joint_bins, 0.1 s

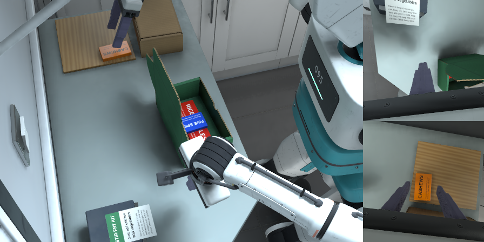R joints 114 51 -106 76 -83 76 -163, 618 -359 1002, 36 5 -93, 12 -99 0, 72. L joints 131 47 -119 97 128 -75 59, 476 182 1031, 7 -33 -94, 29 -89 34, 0. Torso joints 300. Base. Camera 577 657 1931, -9 -58 -81, -99 15 0

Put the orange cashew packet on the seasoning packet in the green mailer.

128 128 128 127 128 128 127 143 128 127 128 128 128 128 128 0 128 128 128 128
